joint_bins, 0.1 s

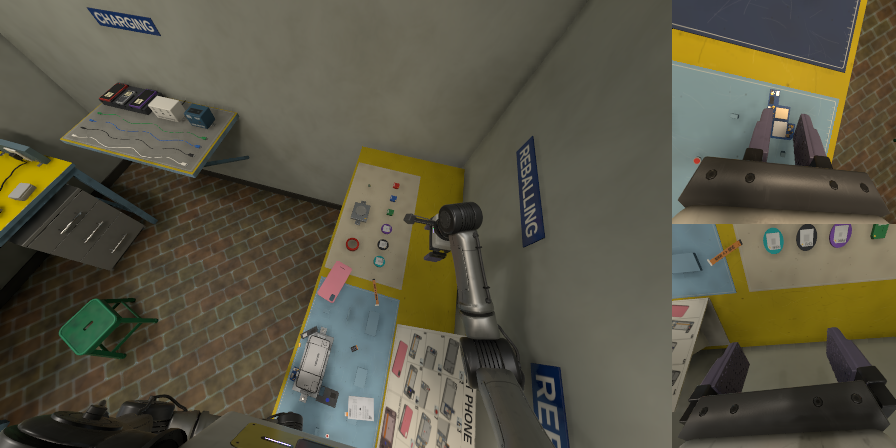R joints 28 16 -20 90 25 -110 109, 537 -224 1140, 1 1 -100, 100 3 1, 94. L joints -15 27 -81 98 23 -76 74, -130 82 906, -56 1 -83, 2 100 0, 28. Torso joints 670. Base. Camera 220 14 1799, 43 10 -90, 22 -98 0

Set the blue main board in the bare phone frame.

128 128 128 128 128 128 128 255 128 126 128 122 128 132 126 76 128 128 128 128
